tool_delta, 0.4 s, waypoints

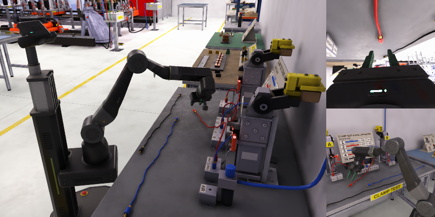R 189 635 1454, -15 71 69, -98 0 -22, 40. Base. Camera 1548, 0 42 91, 100 1 0

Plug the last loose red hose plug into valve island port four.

R528504529499500500483 B500500500
